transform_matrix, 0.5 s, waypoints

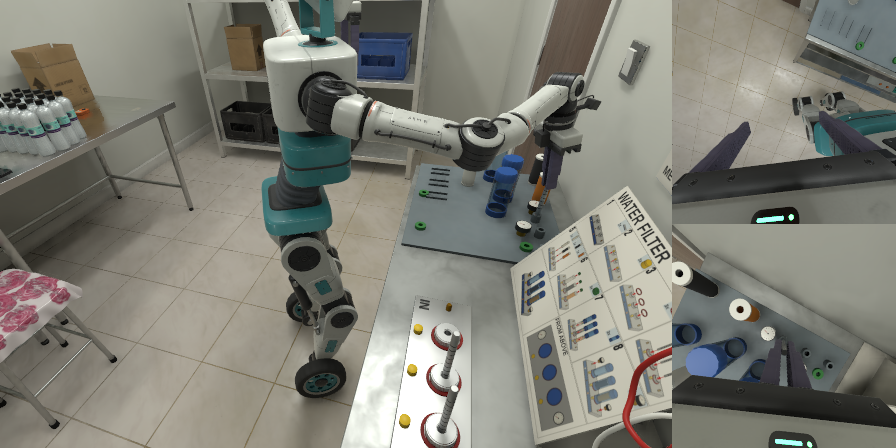R 641 -274 140, 20 -3 -98, -15 -99 0, 10. L 224 298 377, 0 0 -100, 0 -100 0, 128. Base. Camera -80 -976 633, 15 79 -59, 98 -20 -3
right matrix: 0.969 -0.150 0.196 0.641 -0.148 -0.989 -0.025 -0.274 0.198 -0.004 -0.980 0.140; gripper: 0.010
left matrix: 1.000 0.001 0.001 0.224 0.001 -1.000 0.000 0.298 0.001 0.000 -1.000 0.377; gripper: 0.128
base: 0.000 0.000 0.000

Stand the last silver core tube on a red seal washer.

right matrix: 0.971 -0.142 0.192 0.575 -0.140 -0.990 -0.028 -0.324 0.194 0.000 -0.981 0.182; gripper: 0.000
